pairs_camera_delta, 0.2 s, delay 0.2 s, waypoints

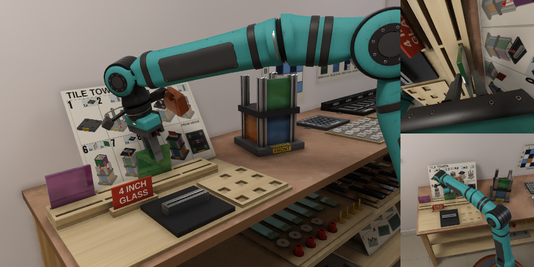R -121 58 870, 26 88 41, -61 -18 77, 26. Base. Camera 371, -5 -96 -27

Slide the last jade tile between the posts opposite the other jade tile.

position x=+0 y=+0 z=+0 grip=-26 | base forward=+0 left=+0 turn_left=+0.0
